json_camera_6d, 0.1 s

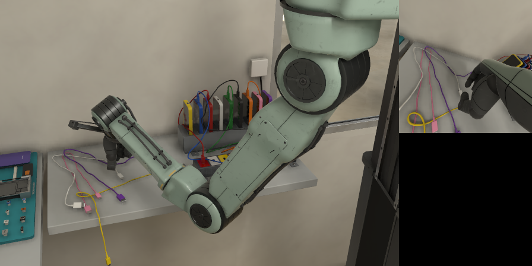R -241 91 1333, -11 87 49, 17 -47 87, 6, tips 22 38 129, 24 74 130, 8 53 89, -14 48 79. Camera 1612, -1 -88 -47
{"arm": {"position": [-0.241, 0.091, 1.333], "rotation": [-0.980, -0.178, 0.092, 0.166, -0.468, 0.868], "gripper": 0.006, "thumb": [0.022, 0.038, 0.129], "index": [0.024, 0.074, 0.130], "middle": [0.008, 0.053, 0.089], "ring": [-0.014, 0.048, 0.079]}}

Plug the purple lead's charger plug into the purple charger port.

{"arm": {"position": [-0.240, 0.093, 1.325], "rotation": [-0.986, -0.042, -0.163, -0.125, -0.468, 0.875], "gripper": 0.006, "thumb": [0.023, 0.037, 0.128], "index": [0.024, 0.074, 0.130], "middle": [0.008, 0.053, 0.089], "ring": [-0.014, 0.049, 0.079]}}
